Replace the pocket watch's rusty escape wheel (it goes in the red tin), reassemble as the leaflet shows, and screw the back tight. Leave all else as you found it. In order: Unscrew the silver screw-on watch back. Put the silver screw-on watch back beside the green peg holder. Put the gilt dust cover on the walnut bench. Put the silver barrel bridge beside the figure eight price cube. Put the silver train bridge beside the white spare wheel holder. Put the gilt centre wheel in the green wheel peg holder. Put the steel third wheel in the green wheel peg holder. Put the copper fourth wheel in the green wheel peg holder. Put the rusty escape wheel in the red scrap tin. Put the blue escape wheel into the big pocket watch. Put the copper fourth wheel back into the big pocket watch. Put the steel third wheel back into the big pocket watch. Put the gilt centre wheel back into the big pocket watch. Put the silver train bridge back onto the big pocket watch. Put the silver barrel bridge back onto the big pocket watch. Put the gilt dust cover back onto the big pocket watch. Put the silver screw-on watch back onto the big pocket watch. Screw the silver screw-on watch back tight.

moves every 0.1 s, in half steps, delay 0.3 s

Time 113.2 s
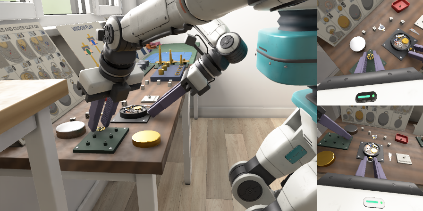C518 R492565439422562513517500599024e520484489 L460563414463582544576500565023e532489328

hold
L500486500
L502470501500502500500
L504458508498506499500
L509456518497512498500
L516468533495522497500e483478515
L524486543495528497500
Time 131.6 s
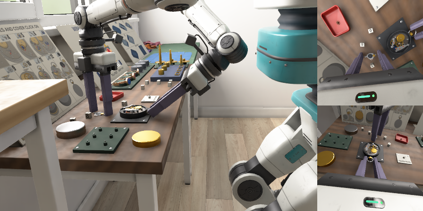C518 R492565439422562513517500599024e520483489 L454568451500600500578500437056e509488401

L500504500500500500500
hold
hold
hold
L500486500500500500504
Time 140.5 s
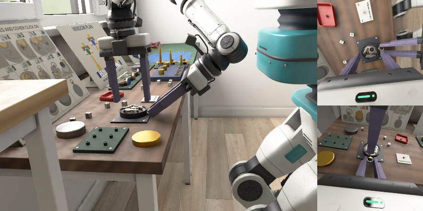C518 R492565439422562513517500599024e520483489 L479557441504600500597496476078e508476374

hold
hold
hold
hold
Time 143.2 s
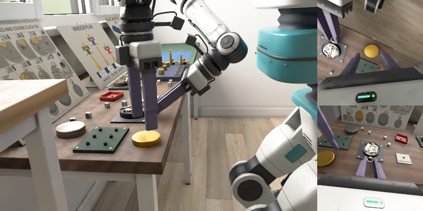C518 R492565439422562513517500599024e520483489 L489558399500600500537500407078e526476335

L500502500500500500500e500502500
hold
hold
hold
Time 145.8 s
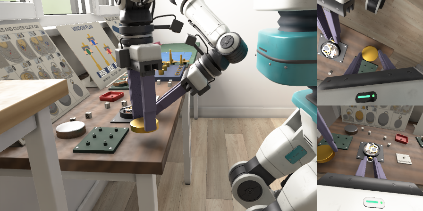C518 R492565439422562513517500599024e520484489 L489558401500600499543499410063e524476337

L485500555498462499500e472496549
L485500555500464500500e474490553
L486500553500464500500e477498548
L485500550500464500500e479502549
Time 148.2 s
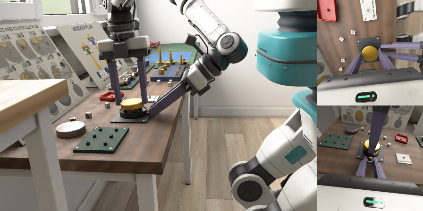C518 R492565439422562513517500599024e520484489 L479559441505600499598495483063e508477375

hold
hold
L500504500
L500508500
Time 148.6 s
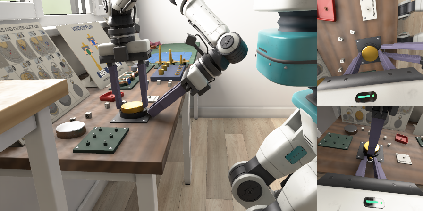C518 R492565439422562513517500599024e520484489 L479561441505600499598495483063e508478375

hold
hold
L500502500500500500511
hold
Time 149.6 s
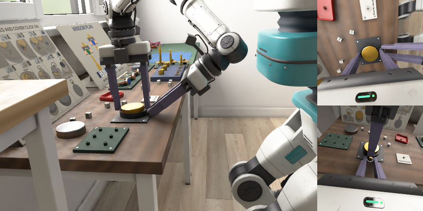C518 R492565439422562513517500599024e520484490 L479562441504600499598495483074e508478375

L500486500
L497484501
L500488500
L500492500
hold
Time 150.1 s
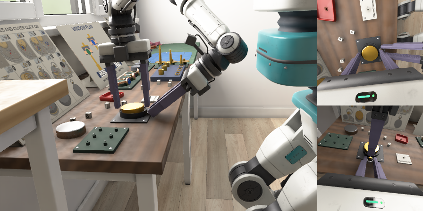C518 R492565439422562513517500599024e520484489 L479560441504600499598495483074e508478375

hold
L500502500500500500471
hold
hold
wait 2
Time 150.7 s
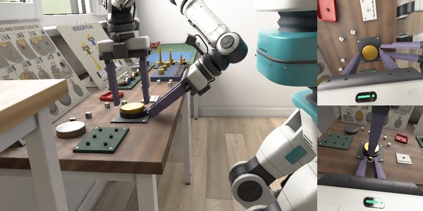C518 R492565439422562513517500599024e520484489 L479559441504600499598495483074e508477375

hold
hold
L502508501
L501514503
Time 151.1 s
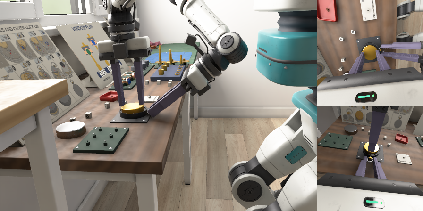C518 R492565439422562513517500599024e520484490 L479559441504600499598495483045e508477375

hold
L500506500
hold
hold
L500510500
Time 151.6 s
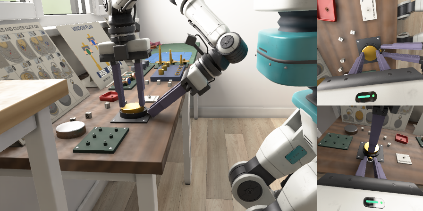C518 R492565439422562513517500599024e520484490 L479560441504600499598496483045e508477376

L500514500
L500516500
L500520500
L500524500
L500528500500500500500
L500530500
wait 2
L500516500
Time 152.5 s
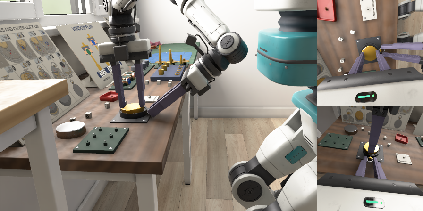C518 R492565439422561513517500599024e520484490 L479560441504600499599496483045e508478376

L500504500
L499496502
L499490502
L495478497500496500500
L487472491500488500540
L474480482499478502540
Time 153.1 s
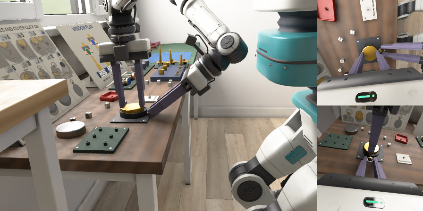C518 R492564439422561513517500599024e520484489 L479560441504600499598495483045e508478376

L465494474499470502540
L461500469499466502534
L458502469499466502500
L456500468501464503500
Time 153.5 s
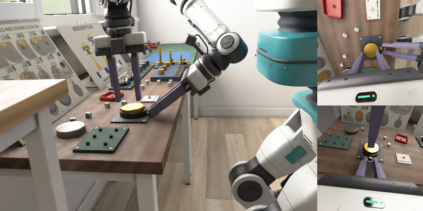C518 R492564439422561513517500599024e520484489 L476556439504600499600496492054e508475375

L456500468501464503500
L456500468498464503500
L458502469498466503500
L460500470499466502500
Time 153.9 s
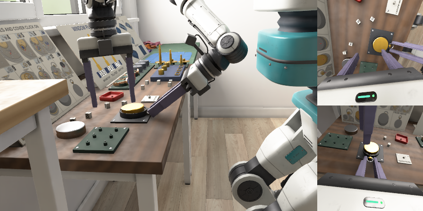C518 R492564439422562513517500599024e520484489 L467556432503600499598497519088e508476373

L458500469501464503500
L457500471501464503500
L458500469499466502500
L460500473499468502500
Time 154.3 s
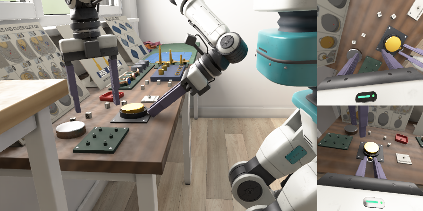C518 R492564439422562513517500599024e520484489 L457556426502600499590498544088e508477373

L462502474501468503500
L470510477501474503500
L477518484499482502500
L487522491499490502500
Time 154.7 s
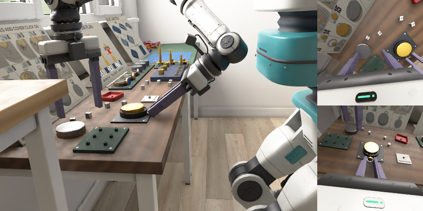C518 R492564439422562513517500599024e520484489 L448556419501600500575499566088e508479376

L493520496499496502500
L498512499
hold
hold
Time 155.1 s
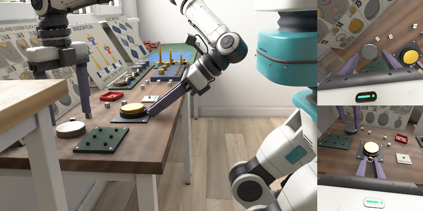C518 R492564439422562513517500599024e520484489 L443559416500600500564500577088e507482379

hold
hold
L500512500
L500522500
L500522500
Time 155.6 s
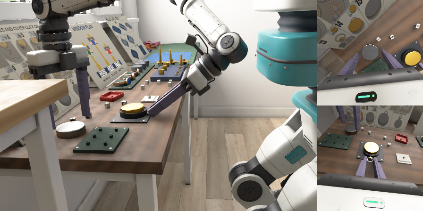C518 R492564439422562513517500599024e520484489 L442560416500600500564500577088e507482379

L498516499
L500510500
L500504500
hold
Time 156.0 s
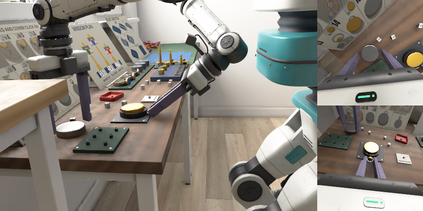C518 R492564439422562513517500599024e520484489 L442564416500600500564500577088e507484380

L500500500500500500472
L500500500
hold
hold
hold
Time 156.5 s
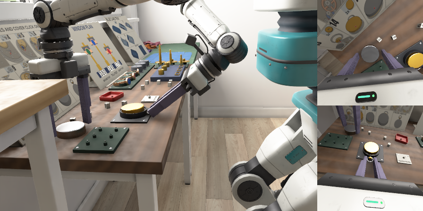C518 R492564439422562513517500599024e520484489 L442565416500600500564500577088e507485380

hold
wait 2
L500480500
L502460501
L512454508500510500500
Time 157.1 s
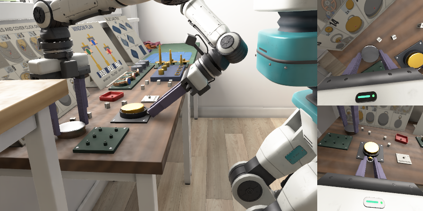C518 R492564439422562513517500599024e520484489 L442565416500600500564500577069e507485380

L525462517501520498500
L534478525501528498500
L540492530499534497500
L545498533499538497500
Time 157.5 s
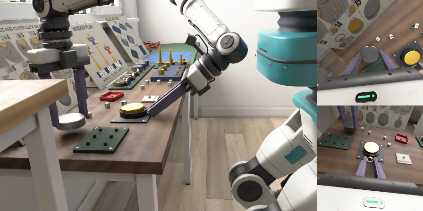C518 R492564439422562513517500599024e520484489 L444558416500600500566500575069e508481378

L545498533499538497500e501488491
L545500533499538497500e502488494
L545502533502538497500e501490496
L544502532502536497500e502498494
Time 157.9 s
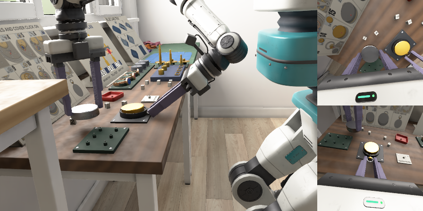C518 R492564439422562513517500599024e520484490 L452555422501600499583500556069e508478374

L544498532501536498500e499496502
L545500533499538497500
L545500533501538496500
L544498532502536497500
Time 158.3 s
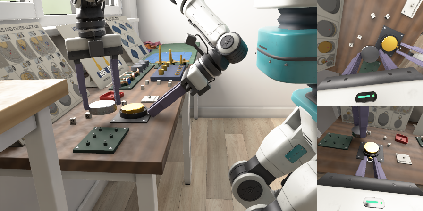C518 R492564439422562513517500599024e520483489 L462555429502600500595498531069e508476373

L540500530501534498500
L534500525501528498500
L527500521501522498500
L518506512501516498500
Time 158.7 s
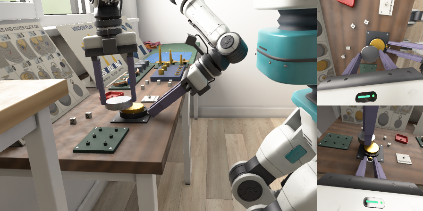C518 R492564439422561513517500599024e520484489 L472555436503600499600497502069e508475374

L510510507
hold
L502502501500502500500
hold
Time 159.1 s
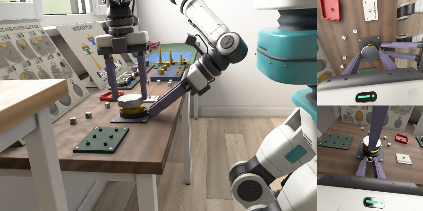C518 R492564439422561513517500599024e520484489 L478556441504600499599496485069e508475375

hold
hold
hold
hold
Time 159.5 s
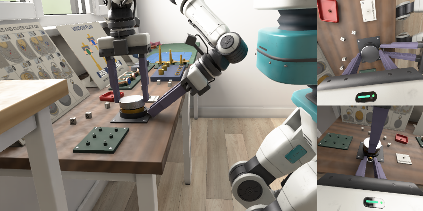C518 R492564439422561513517500599024e520484489 L479557441504600499598496483069e508476375

L500506500
L500512500
L500510500
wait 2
L500506500
L500512500
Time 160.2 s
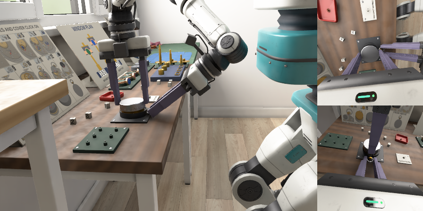C518 R492564439422561513517500599024e520484489 L479559441504600499598496483069e508477375

L500514500
L500512500
hold
L500502500
